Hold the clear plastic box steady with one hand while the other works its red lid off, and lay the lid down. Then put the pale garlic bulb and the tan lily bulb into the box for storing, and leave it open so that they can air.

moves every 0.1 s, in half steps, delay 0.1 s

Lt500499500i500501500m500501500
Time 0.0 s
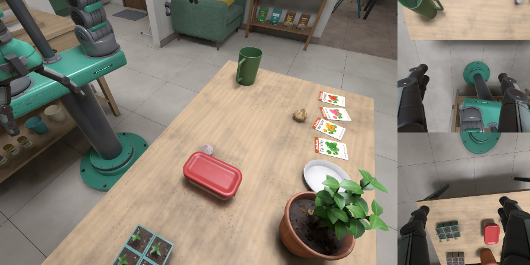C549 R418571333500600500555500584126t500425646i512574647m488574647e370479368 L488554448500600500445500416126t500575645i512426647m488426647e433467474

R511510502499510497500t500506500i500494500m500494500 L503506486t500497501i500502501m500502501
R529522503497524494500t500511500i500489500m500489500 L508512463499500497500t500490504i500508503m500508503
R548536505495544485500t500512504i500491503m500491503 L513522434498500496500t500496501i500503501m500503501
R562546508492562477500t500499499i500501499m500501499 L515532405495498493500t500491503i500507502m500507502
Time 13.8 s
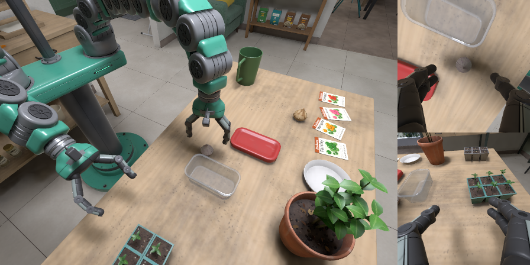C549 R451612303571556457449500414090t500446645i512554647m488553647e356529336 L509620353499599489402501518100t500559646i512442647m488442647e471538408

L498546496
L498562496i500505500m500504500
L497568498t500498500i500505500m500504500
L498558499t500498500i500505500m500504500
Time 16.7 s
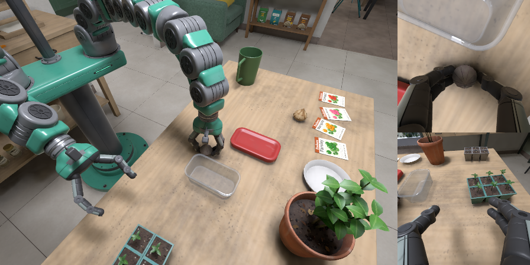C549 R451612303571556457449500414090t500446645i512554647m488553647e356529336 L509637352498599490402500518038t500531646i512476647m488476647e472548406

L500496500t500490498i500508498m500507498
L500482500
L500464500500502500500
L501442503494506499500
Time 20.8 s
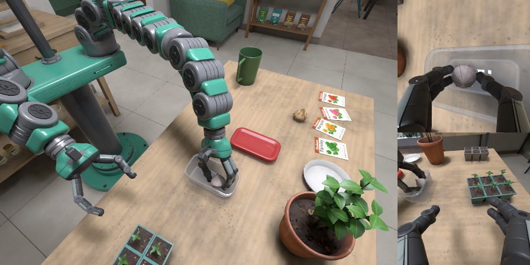C549 R451612303571556457449500414090t500446645i512554647m488553647e356529336 L516634320508588453418533548039t500530645i512474647m488473647e475562404

Lt500504500m500499499
Li500499499m500499499
L499500502t500505501i500499500m500499500
L498488503t500505501
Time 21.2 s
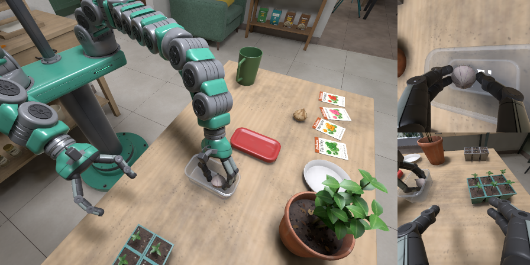C549 R451612303571556457449500414090t500446645i512554647m488553647e356529336 L516634320508588453418533548041t500531645i512472646m488472646e475562404

L498472508t500505501
L497452512t500501500i500498500m500498500
L497440514t500497500
L499444513t500496500
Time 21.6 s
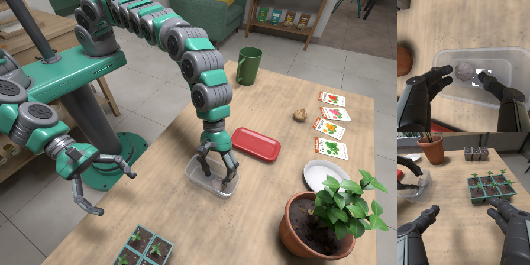C549 R451612303571556457449500414090t500446645i512554647m488553647e356529336 L516629322509588453419533548047t500535646i512472646m488471647e474556406

L500458512
L499480506
hold
L500500500
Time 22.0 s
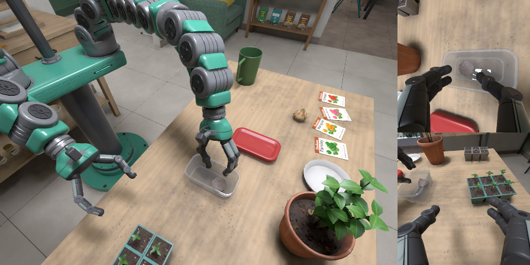C549 R451612303571556457449500414090t500446645i512554647m488553647e356529336 L516620324508588454419533548045t500532646i512470646m488470647e473548408

hold
L503500502t500502500i500497500m500497500
L517492514500496500500t500508500i500491500m500492500
L535482532499490502500t500513500i500486500m500487500
L555470552497480501500t500511500m500489500
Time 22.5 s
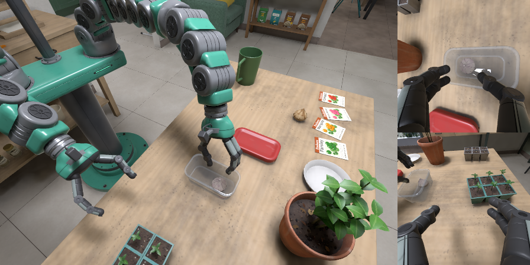C549 R451612303571556457449500414090t500446645i512554647m488553647e356529336 L517619325509588454418533547050t500534646i512467646m488467647e474548408

L573460570495472501500m500493500
L583452580493466500500
L587456585492460502500
L587450582490456501500
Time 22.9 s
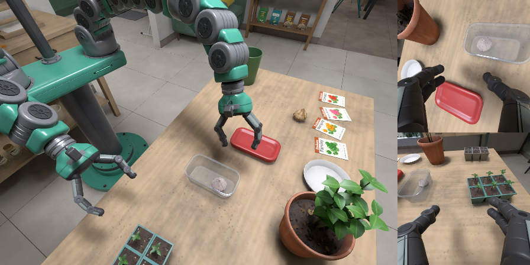C549 R451612303571556458449500414090t500446645i512554647m488553647e356529336 L534610342519586453409534525071t500545646i512456646m488456647e478538417

L587454585487454502500
L588452583484454500500
L589452586483452502500
L590454584481452501500
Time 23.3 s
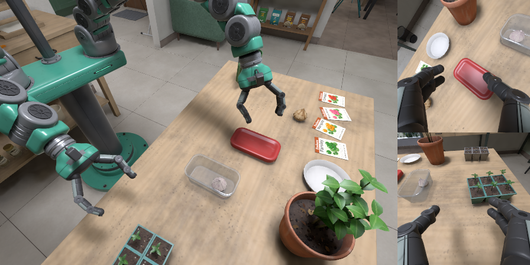C549 R451612303571556458449500414090t500446645i512554647m488553647e356529336 L553600360533581452406533490072t500545646i512456646m488456647e481528428

L589456586478452501500
L589454586476452502500
L588452583477454500500
L585456581477458500500
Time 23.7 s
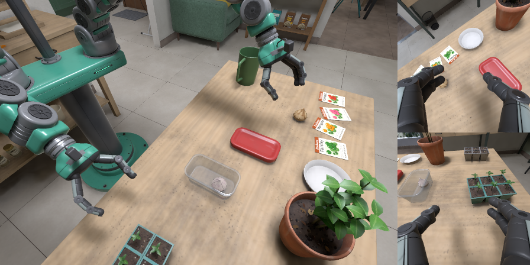C549 R451612303571556458449500414090t500446645i512554647m488553647e356529336 L573590378548574454415526453072t500545646i512456646m488456647e485523439

L580460578477462500500
L572474567478468499500
L560494553482474499500
L544526537485480498500
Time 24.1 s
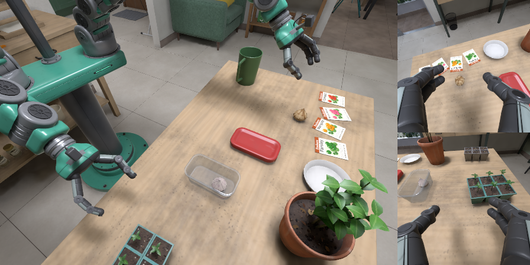C549 R451612303571556457449500414090t500446645i512554647m488553647e356529336 L589583394560567456431515430072t500545646i512456646m488456647e490523449

L529558521485482498500
L517592507482478499500
L511612497481476501500
L505620491484482500500
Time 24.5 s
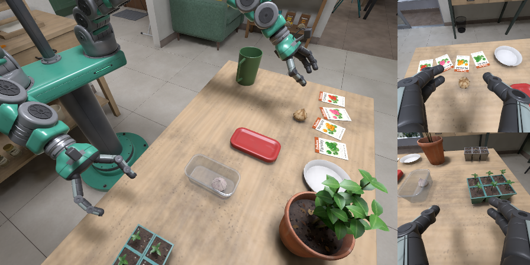C549 R451612303571556457449500414090t500446645i512554647m488553647e356529336 L596597398566562457442506419072t500545646i512456646m488456647e494532451

L507610495489488498500
L505588496495492497500e514560492
L502562497e512540495
L500532500500500500500
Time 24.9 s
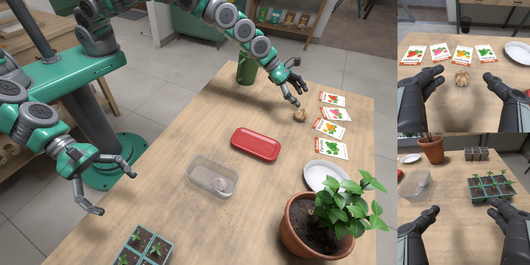C549 R451612303571556458449500414090t500446645i512554647m488553647e356529336 L597618397570558459449500414072t500545646i512456646m488456647e497547448

R500500500
L500498500
R502500501
L498500499
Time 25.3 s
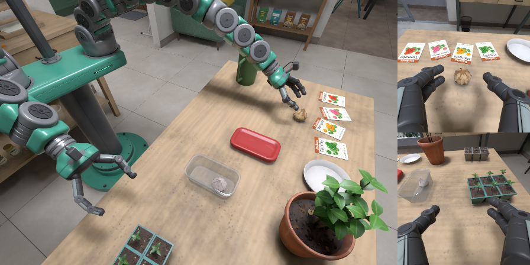C549 R451612303571556458449500414090t500446645i512554647m488553647e356529336 L597620397570559459449500414072t500545646i512456646m488456647e497549447

hold
hold
hold
hold
L508520498t500495500i500505500m500505500
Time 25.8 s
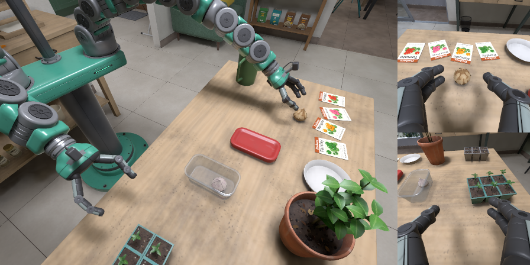C549 R451612303571556457449500414090t500446645i512554647m488553647e356529336 L597620397570559459449500414072t500545646i512456646m488456647e497549447

L516542493
L520558489t500495500i500505500m500505500
L524560486t500495500i500505500m500505500
L523548488t500495500i500505500m500505500
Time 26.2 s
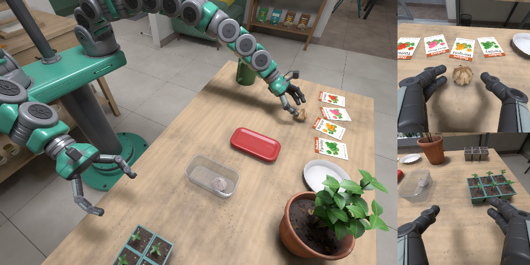C549 R451612303571556457449500414090t500446645i512554647m488553647e356529336 L600629395569559459449500414062t500540646i512461646m488461647e500557446

L515538490t500495500i500505500m500505500
L508516493t500495500i500505500m500505500
Lt500495500i500505500m500505500
Lt500495500i500505500m500505500
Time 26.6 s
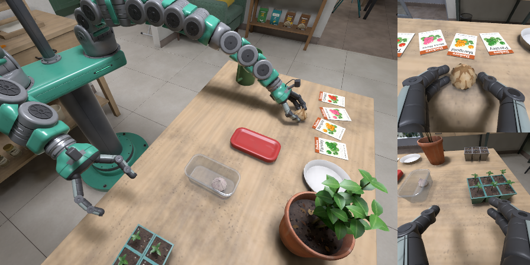C549 R451612303571556457449500414090t500446645i512554647m488553647e356529336 L603636394570559459449500414050t500534646i512466646m488467647e501568444

Lt500495500i500505500m500505500
Lt500494500i500505500m500505500
Lt500500499i500505500m500500499
Lt500500499i500501500
Lt500495499i500502500m500504499
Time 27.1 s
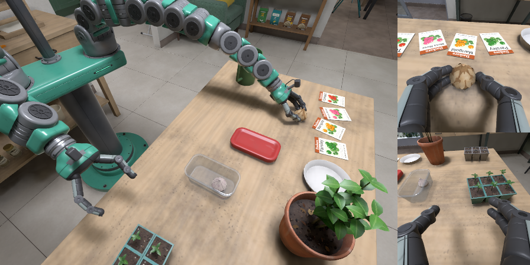C549 R451612303571556457449500414090t500446645i512554647m488553647e356529336 L603636394570559459449500414043t500531646i512472647m488469647e501568444

Lt500490498i500503499m500507499
Lt500488498i500506499m500508499
Lm500508499
Lm500509499
L500498500i500507498
L496482502t500491498
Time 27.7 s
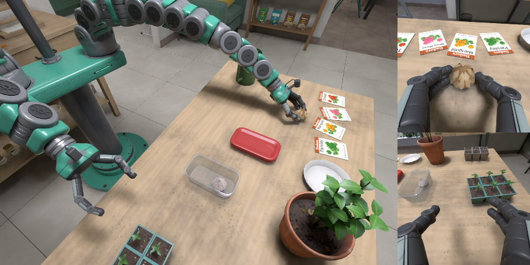C549 R451612303571556457449500414090t500446645i512554647m488553647e356529336 L603636394570559459449500414041t500529646i512472647m488469647e501568444

L491460504
L486434508506506501500
L482414508513512501500
L474418501515516502500
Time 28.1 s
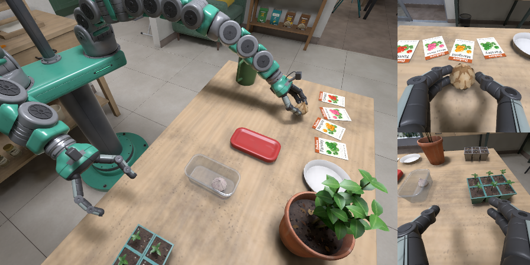C549 R451612303571556457449500414090t500446645i512554647m488553647e356529336 L601628394569559458447501415041t500529646i512473646m488470647e500560445

L467430493515518502500
L453452478519520504500
L440470463521524503500
L429480448524530502500
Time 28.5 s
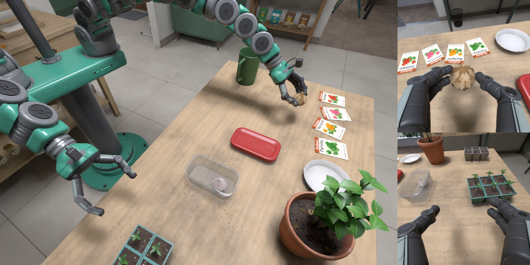C549 R451612303571556457449500414090t500446645i512554647m488553647e356529336 L593614392563565457437510423041t500529646i512473646m488470647e496544445

L417490436526538503500
L407496426528544504500
L404496422530548504500
L400498417530554504500
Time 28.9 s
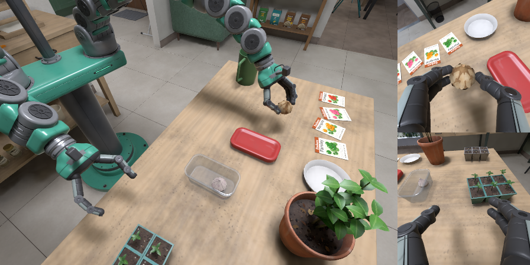C549 R451612303571556457449500414090t500446645i512554647m488553647e356529336 L573612377548576456417523450041t500529646i512473646m488470647e489536438

L402496418526556503500
L401496420523556504500
L399498419520558505500
L400498417518556505500
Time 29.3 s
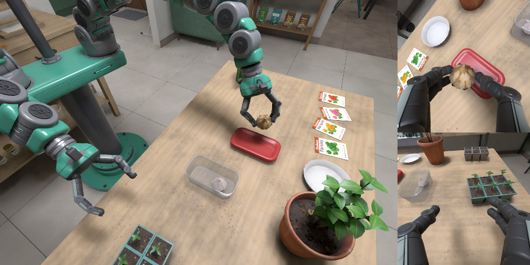C549 R451612303571556457449500414090t500446645i512554647m488553647e356529336 L551612360528585456404527491041t500529646i512473646m488470647e484533428

L400498417515554506500e488528456
L398502416510552506500e488536456
L399502419507548504500e488540456
L404498422505542503500e483540453
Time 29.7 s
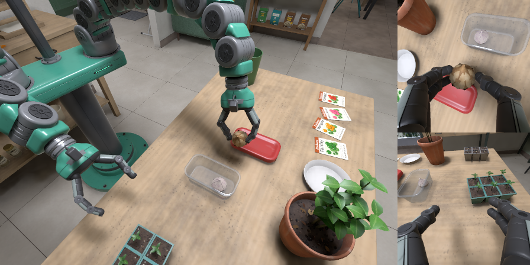C549 R451612302571556457449500414090t500446645i512554647m488553647e356529336 L530612343509590458408524530041t500529646i512473646m488470647e480537418

L414502432504534505500
L430502449502522504500
L455500465
L477504484499502502500
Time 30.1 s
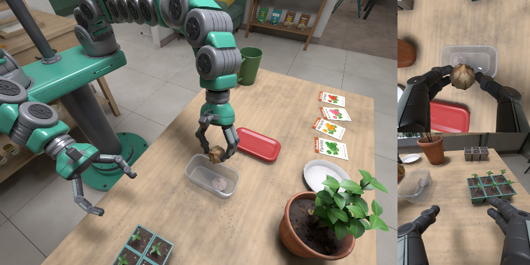C549 R451612303571556457449500414090t500446645i512554647m488553647e356529336 L513611330500592460416521549041t500529646i512473646m488470647e476544409

hold
hold
hold
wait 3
L494518499501500498500
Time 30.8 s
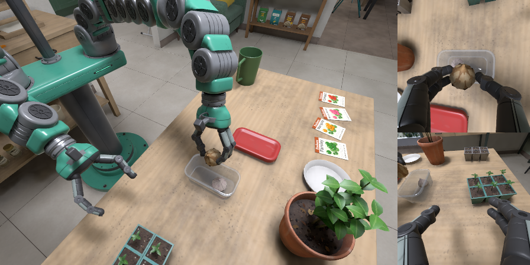C549 R451612303571556457449500414090t500446645i512554647m488553647e356529336 L511612329499591459416521550041t500529646i512473646m488470647e474544408

L489538496504500498500
L490556490506498497500
L496566484505498496500
L497566485
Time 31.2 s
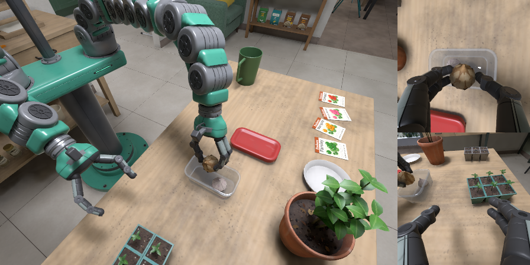C549 R451612303571556457449500414090t500446645i512554647m488553647e356529336 L510621328501593462416521550041t500529646i512473646m488470647e473547406

L502554489501500498500
L507528488
L515508486500500500500
L519500488
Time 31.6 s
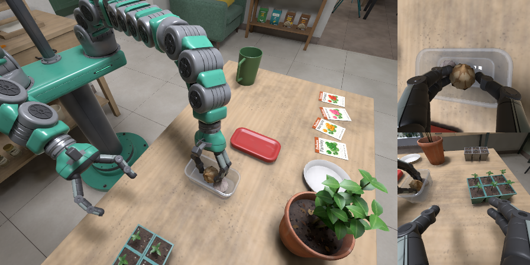C549 R451612303571556457449500414090t500446645i512554647m488553647e356529336 L511630325501593463416521550041t500529646i512473646m488470647e473556402

L519500490e508564486
L503510499e505546503
L488514509e504514521
L487512511e503498523
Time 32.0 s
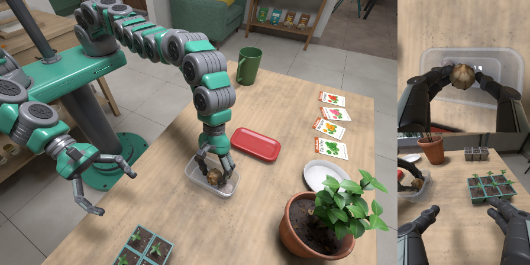C549 R451612303571556458449500414090t500446645i512554647m488553647e356529336 L513631324501593463416521550041t500529646i512473646m488470647e475568400

L492506507e500498512
R500500500 L498502503500500500500e500500504
hold
L500500500
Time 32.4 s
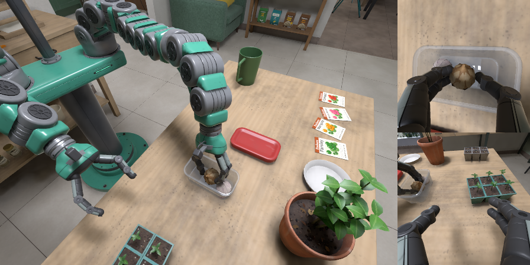C549 R450612302571556457449500414090t500446645i512554647m488553647e356529336 L511632325501593463416521550041t500529646i512473646m488470647e475568403

hold
R500500500
hold
Lt500494498i500504499m500506499
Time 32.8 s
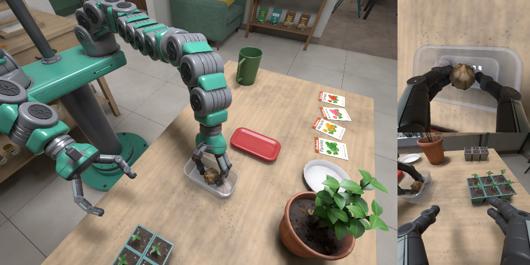C549 R451612303571556457449500414090t500446645i512554647m488553647e356529336 L511632325501593463416521550041t500529646i512473646m488470647e475568403

Lt500499500i500501500m500501500
L502500501t500501500i500499500m500499500
Lt500501500i500498500m500498500
Lt500502500i500498500m500498500
L500500500i500497500m500498500
Lt500502500m500499500
